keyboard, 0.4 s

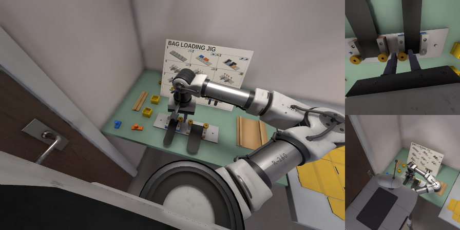R 38 500 344, -1 100 0, -99 -1 16, 30. Base. Camera 1377, 0 81 59, 100 0 0

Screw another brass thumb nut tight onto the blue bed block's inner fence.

> q51
